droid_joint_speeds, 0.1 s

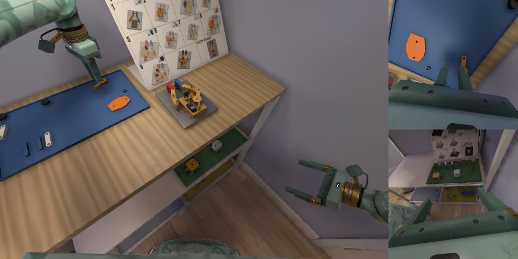R joints -28 57 8 107 134 -40 98, 381 -344 697, 55 65 -52, 77 -64 2, 110. L joints 108 34 -98 50 131 -112 16, 653 350 887, -6 3 -100, 58 81 -1, 23. Torso joints 213. Base. Camera 194 2 1235, 57 1 -82, 2 -100 0

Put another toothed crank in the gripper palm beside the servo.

[-0.01, 0.00, 0.00, 0.01, 0.00, 0.01, 0.00, 0.00, -0.15, -0.05, 0.06, -0.41, -0.15, 0.32, 0.02, 0.79, 0.000, 0.000, 0.000, 0.00]
